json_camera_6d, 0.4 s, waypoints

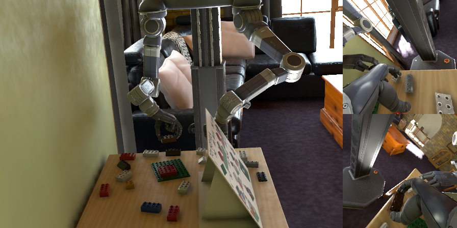R -14 96 1896, 8 94 32, 97 -15 18, 57, tips 16 11 125, 24 84 126, 7 84 125, -10 43 56, -22 42 51. L 194 120 1813, 7 94 33, 54 24 -81, 76, tips 15 -1 124, 24 -92 125, 7 -92 125, -10 -40 66, -22 -39 60. Base. Camera 777, -8 -94 -32
{"right": {"position": [-0.014, 0.096, 1.896], "rotation": [-0.221, -0.298, 0.929, 0.972, -0.147, 0.184], "gripper": 0.057, "thumb": [0.016, 0.011, 0.125], "index": [0.024, 0.084, 0.126], "middle": [0.007, 0.084, 0.125], "ring": [-0.010, 0.043, 0.056], "little": [-0.022, 0.042, 0.051]}, "left": {"position": [0.194, 0.120, 1.813], "rotation": [0.839, -0.238, 0.489, 0.539, 0.240, -0.807], "gripper": 0.076, "thumb": [0.015, -0.001, 0.124], "index": [0.024, -0.092, 0.125], "middle": [0.007, -0.092, 0.125], "ring": [-0.010, -0.040, 0.066], "little": [-0.022, -0.039, 0.060]}, "base": [0.000, 0.000, 0.000]}

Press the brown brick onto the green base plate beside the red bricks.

{"right": {"position": [-0.023, 0.135, 1.814], "rotation": [-0.221, -0.301, 0.928, 0.972, -0.147, 0.184], "gripper": 0.043, "thumb": [0.019, 0.047, 0.116], "index": [0.023, 0.066, 0.123], "middle": [0.006, 0.066, 0.121], "ring": [-0.010, 0.043, 0.056], "little": [-0.022, 0.042, 0.051]}, "left": {"position": [0.266, 0.134, 1.794], "rotation": [0.990, -0.111, 0.087, 0.118, 0.321, -0.940], "gripper": 0.076, "thumb": [0.015, -0.001, 0.124], "index": [0.024, -0.092, 0.125], "middle": [0.007, -0.092, 0.125], "ring": [-0.010, -0.040, 0.065], "little": [-0.021, -0.039, 0.059]}, "base": [0.000, 0.000, -0.001]}
